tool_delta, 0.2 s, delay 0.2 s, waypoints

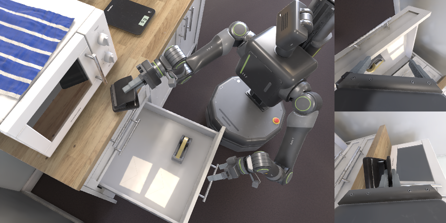R -136 760 432, -82 25 -52, -26 -96 -5, 9. L 228 1088 204, -70 71 -6, -57 -62 -54, 110. Camera 1276, 1 91 42, 100 -1 0

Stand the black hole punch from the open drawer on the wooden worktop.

R475491519499499500491 L501500499501500499500
